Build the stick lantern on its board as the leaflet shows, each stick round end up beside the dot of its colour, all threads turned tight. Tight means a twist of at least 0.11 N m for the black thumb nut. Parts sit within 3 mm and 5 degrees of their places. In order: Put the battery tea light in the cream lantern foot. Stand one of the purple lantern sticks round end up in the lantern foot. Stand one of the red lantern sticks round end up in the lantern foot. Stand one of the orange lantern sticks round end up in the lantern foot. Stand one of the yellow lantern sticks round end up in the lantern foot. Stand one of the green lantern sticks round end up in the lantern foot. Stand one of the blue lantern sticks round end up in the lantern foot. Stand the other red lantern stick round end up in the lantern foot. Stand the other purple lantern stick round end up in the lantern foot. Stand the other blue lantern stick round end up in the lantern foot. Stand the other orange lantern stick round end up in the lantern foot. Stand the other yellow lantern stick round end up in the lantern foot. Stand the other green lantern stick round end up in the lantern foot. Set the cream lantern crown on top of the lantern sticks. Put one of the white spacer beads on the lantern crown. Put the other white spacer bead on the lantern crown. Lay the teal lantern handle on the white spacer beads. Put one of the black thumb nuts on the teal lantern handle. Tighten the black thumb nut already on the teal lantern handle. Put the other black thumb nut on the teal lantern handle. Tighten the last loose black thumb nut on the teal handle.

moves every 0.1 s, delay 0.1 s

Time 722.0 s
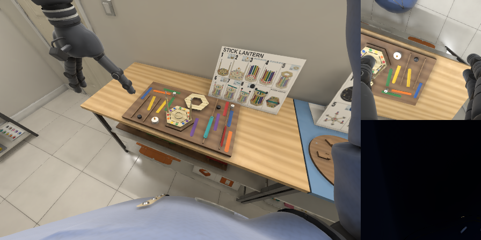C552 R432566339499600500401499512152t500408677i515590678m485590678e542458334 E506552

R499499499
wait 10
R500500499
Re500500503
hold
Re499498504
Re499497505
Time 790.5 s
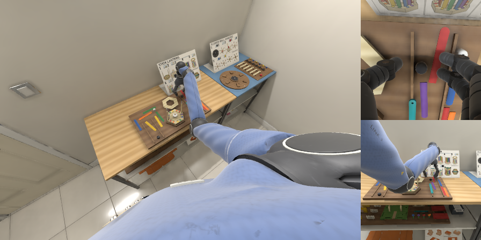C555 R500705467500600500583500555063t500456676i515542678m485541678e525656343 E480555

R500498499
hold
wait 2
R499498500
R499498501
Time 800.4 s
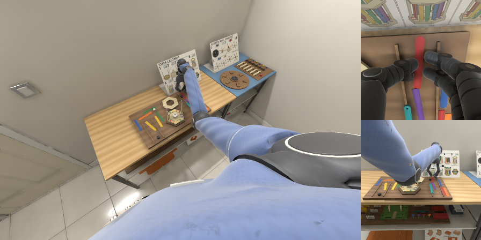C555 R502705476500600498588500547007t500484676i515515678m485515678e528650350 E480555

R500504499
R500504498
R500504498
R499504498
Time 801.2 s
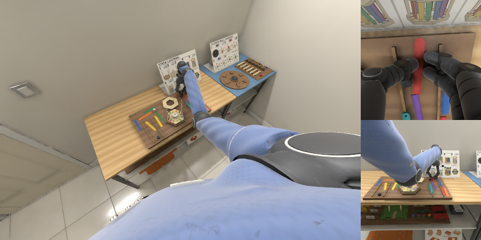C555 R502709476500600499588500547007t500484676i515514678m485515678e530650350 E480555

Rt500499501
hold
R499498499
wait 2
Rt500505500i500495500m500495500
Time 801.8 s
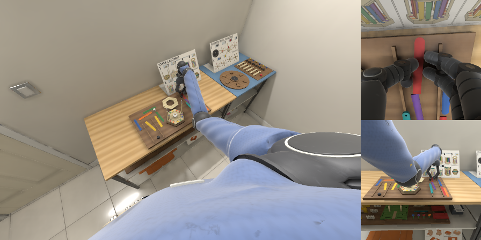C555 R502709476500600498588500547008t500484677i515514678m485515678e529651350 E480555

hold
Rt500505500i500495500m500495500
Rt500505500i500495500m500495500
R500497499t500503499i500498499m500498499
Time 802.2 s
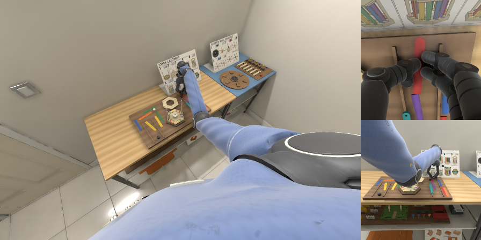C555 R502709476500600499588500547000t500489677i515510678m485510678e529651350 E480555

R500494499t500506497i500496498m500495498
R500489499t500508496i500494497m500494497
R499484499
R499485498
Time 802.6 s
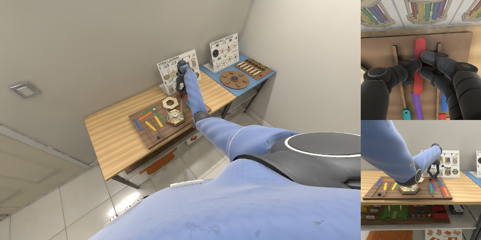C555 R503706476500600499588500547000t500490676i515509678m485509678e529650350 E480555

R499491498
hold
hold
R500491499
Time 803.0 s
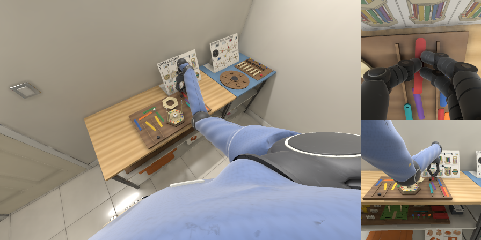C555 R502703476500600499588500547000t500490676i515509678m485509678e528650350 E480555

R502482498
R510470494
R518462491
R520466490
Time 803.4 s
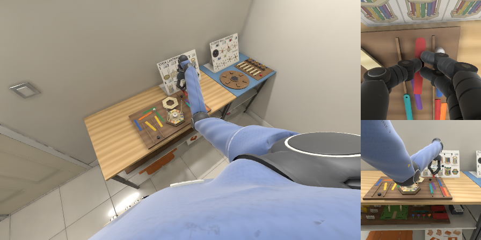C555 R506694474500600499588500547000t500490676i515509678m485509678e528651349 E480555

R517476491
R510487495
hold
R500498499
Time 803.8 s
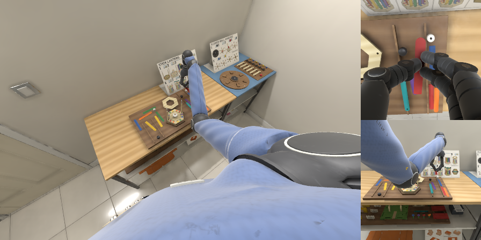C555 R512686472500600499588500547000t500490676i515509678m485509678e527652348 E480555

hold
hold
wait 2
R500498500500501500500
R502497503501503500500
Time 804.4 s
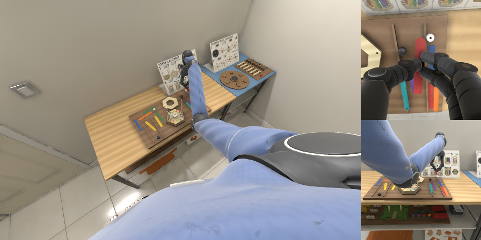C555 R512686472500600499588500547000t500490676i515509678m485509678e527652348 E480555

R504496506503505501500
R505495508504507502500
R506494510505508503500
R506493512507510503500
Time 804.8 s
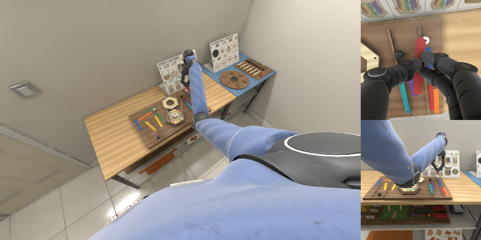C555 R514685475499600502592500540000t500490676i515509678m485509678e529652349 E480555

R504493513509511502500
R502492513510511502500
R500492511511511503500
R497493509513510503500
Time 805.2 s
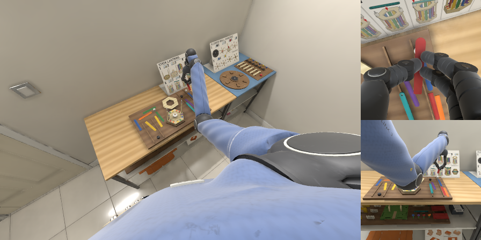C555 R516683481497599514597500525000t500490676i515509678m485509678e532653348 E480555

R495494506513509502500
R494494504513508502500
R493495502513507502500
R492496499514505502500
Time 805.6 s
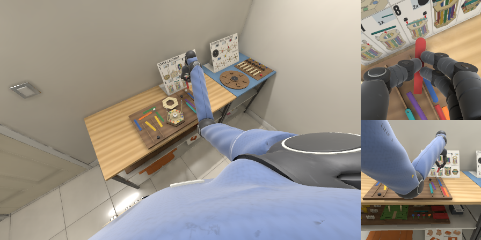C555 R514680485497595532599500511000t500490676i515509678m485509678e537659342 E480555

R492495498515503501500e527514484
R495493497515502501500e534511486
R499492496514501502500e536509487
R500493495512499502500e535507489
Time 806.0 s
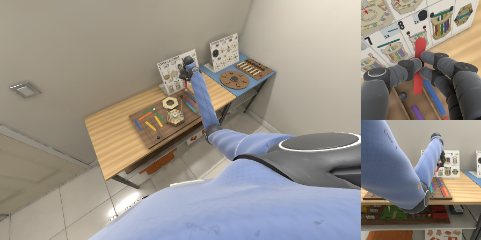C555 R512678486498586552600499504000t500490676i515509678m485509678e550665335 E480555

R501494495511498501500e535504491
R502494494510497501500e535501492
R502495493508497501500e535499494
R502496493507497502500e535497496
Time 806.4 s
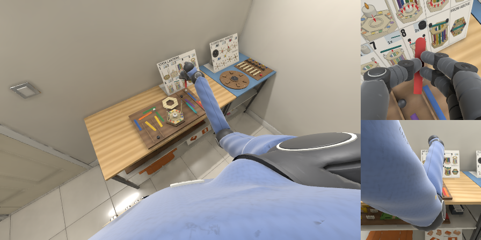C555 R512676485497576565600499506000t500490676i515509678m485509678e566667331 E480555

R501496492507497502500e535495497
R501496492506497501500e535493498
R501497491506497501500e535491499
R501497491506497501500e535489499
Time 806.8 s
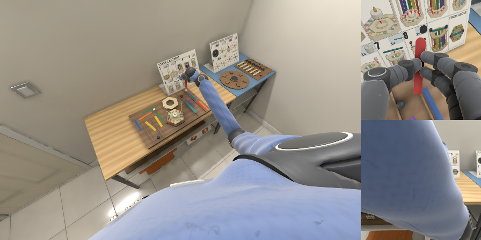C555 R512674482493569573600500509000t500490676i515509678m485509678e583664329 E480555

R501498491506497501500e535487499
R501498490505497501500e535485500
R500498489505497501500e535484501
R500499488506497501500e535483500
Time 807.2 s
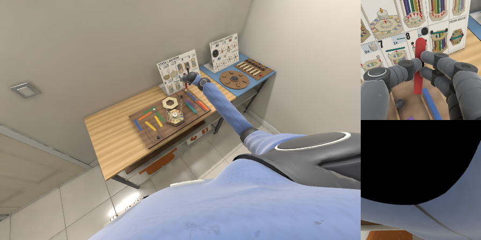C555 R512673479490562578599500513000t500490676i515509678m485509678e599658329 E480555

R501499487506497501500e534481500
R502499487505497501500e534479500
R501499486505496502500e533478501
R501500484506496502500e533478500
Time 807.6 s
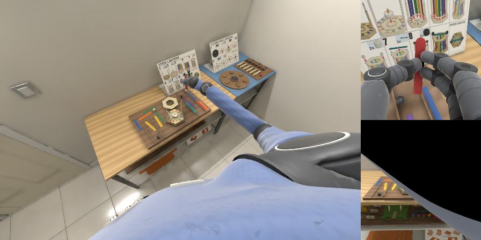C555 R513673474486555582599500517000t500490676i515509678m485509678e614650329 E480555

R502500482506496502500e532477499
R503501481506496501500e531476498
R503501478507495501500e530476497
R504501476507494502500e530476495
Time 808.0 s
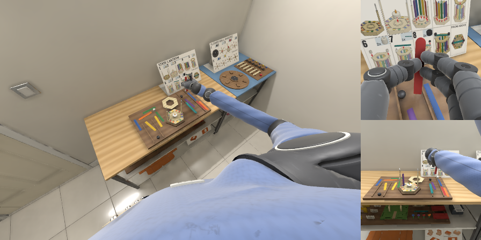C555 R513674467480547586597500522000t500490676i515509678m485509678e627639329 E480555

R505501473508494503500e529477493
R507502469508494503500e528477492
R508502466508494503500e527477491
R510501464508493503500e526478490
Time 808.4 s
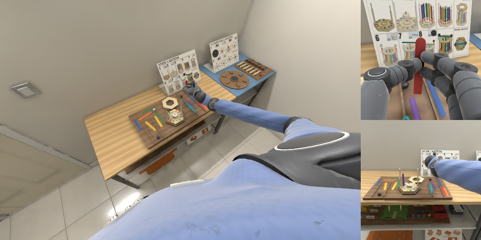C555 R515675456471537588595501531000t500490676i515509678m485509678e640629327 E480555

R511501462508493503500e525479489
R513501461508493503500e523479488
R514500461508493503500e521479488
R515499461507494503500e520480489
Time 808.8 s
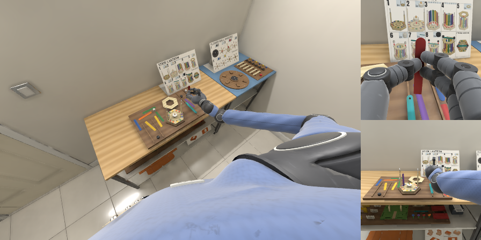C555 R520675440461526588592501540000t500490676i515509678m485509678e651619322 E480555

R515499461506494503500e519480490
R515497463506494503500e517481490
R515496465506495503500e515483490
R515496467505495503500e513484491
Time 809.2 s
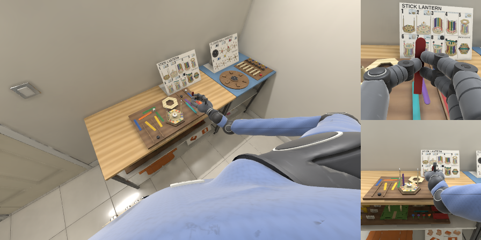C555 R526675423452516586587500549000t500490676i515509678m485509678e659610317 E480555

R514496469505495503500e512484493
R513495472504496503500e510485494
R512495474503497502500e509487494
R511495477503497502500e508488495
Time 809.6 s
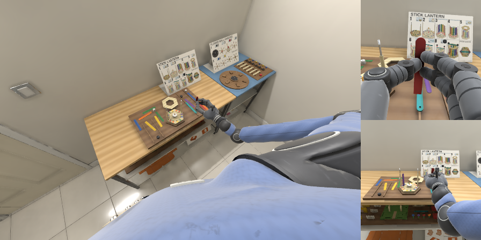C555 R533673410446509584584500554000t500490676i515509678m485509678e665603314 E480555

R510495480503497502500e507490495
R509495483e506490496
R507495486502499501500
R505496489502498501500
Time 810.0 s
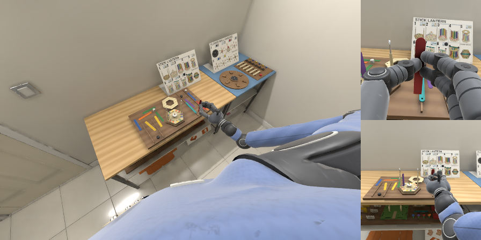C555 R538671401443505582582500557000t500490676i515509678m485509678e668598312 E480555

R503497492
R502498495
hold
hold
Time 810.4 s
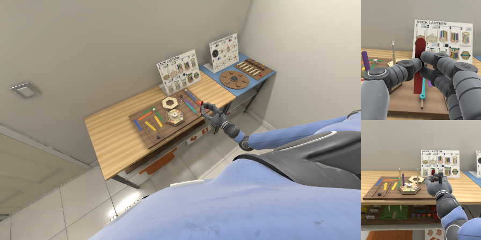C555 R540671398441503581581500559000t500490676i515509678m485509678e669596311 E480555

R489501497
R477505495
R461509492e482533506
R449513489501500500500e474545507
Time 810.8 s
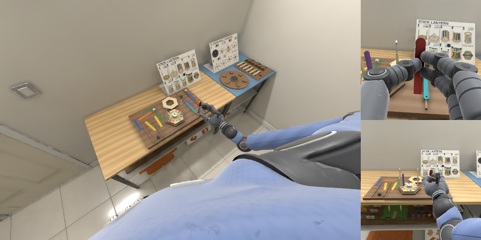C555 R535672397441503581581500559000t500490676i515509678m485509678e667600311 E480555

R443515487e470550505
R443515487e467550503
R451514490500501500500e469542503
R461514494
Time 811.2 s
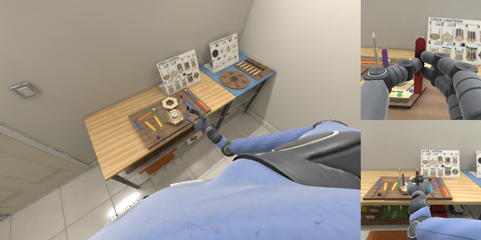C555 R512679393441502581581500559000t500490676i515509678m485509678e654622314 E480555

R475512500
R487509504
R495505503500499500500
hold
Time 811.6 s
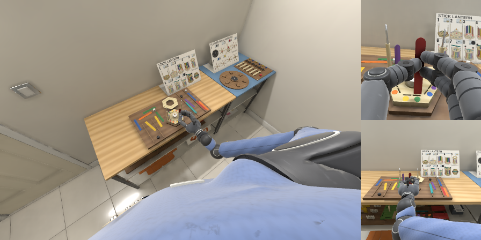C555 R500685393442502582582500558000t500490676i515509678m485509678e645633315 E480555

hold
hold
R499499500
R498500501
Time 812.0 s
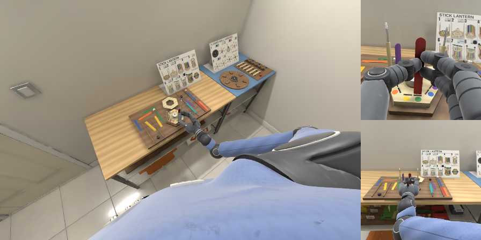C555 R500685393442502581581500558000t500490676i515509678m485509678e645633315 E480555

R498501501
R499503500
R500504499
R500504498
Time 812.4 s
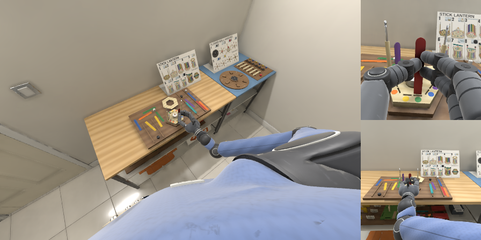C555 R499686394442502581581500558000t500490676i515509678m485509678e644634315 E480555

R499504498
R499504499500501500500
R500504499
R500505499
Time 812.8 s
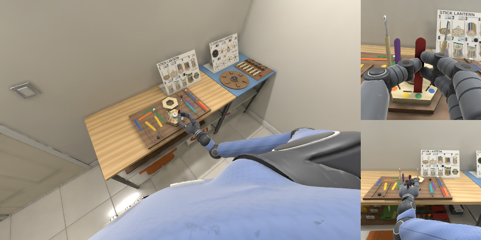C555 R499689394442502581581500558000t500490676i515509678m485509678e643635314 E480555

R499505499
R499504499
R499503499
hold
